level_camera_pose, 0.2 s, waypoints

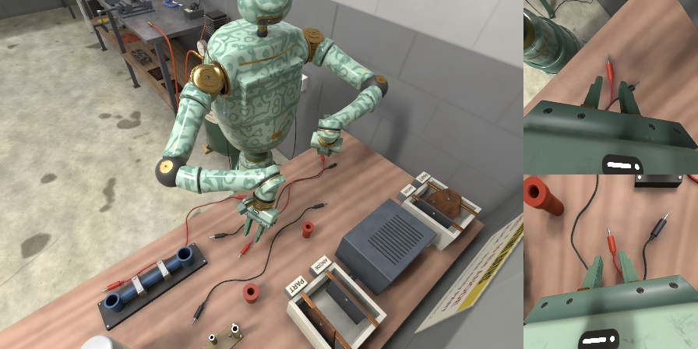R -28 781 421, -26 90 -35, -81 0 59, 30. L 259 779 796, 13 91 39, 95 0 -32, 30. Base. Camera 842, 0 76 66, 100 0 0
R493695355474590465419500559030 L565695449513591539595500468030 B500500500

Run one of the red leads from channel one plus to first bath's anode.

R492698354 L565698450514591538595499468036
